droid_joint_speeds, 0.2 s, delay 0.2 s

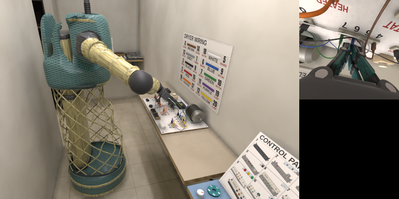R joints 76 54 68 126 12 61 -89, 671 -166 919, 71 12 -70, -18 98 0, 8. Torso joints 811. Base. Camera 347 -1450 1589, 9 89 -45, 100 -9 3

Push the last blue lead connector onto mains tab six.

[0.00, 0.00, 0.00, 0.00, 0.00, 0.00, 0.00, 0.94, 0.000, 0.000, 0.000, 0.00]
